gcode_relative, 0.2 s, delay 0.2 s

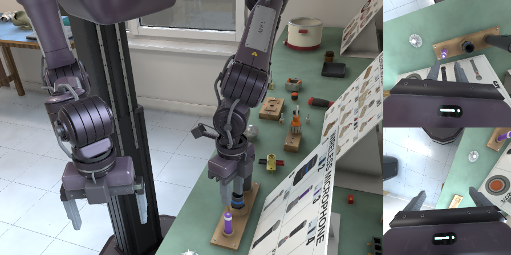R 394 -316 1009, 0 0 -100, 63 78 0, 110. L 442 -36 913, 0 0 -100, -9 100 0, 36. Base. Camera 867 -514 1491, -64 56 -52, 68 73 -6

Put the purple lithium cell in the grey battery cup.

T1 G91 G1 X0.0 Y0.5 Z0.2
T2 G91 G1 X0.3 Y-0.5 Z-7.3
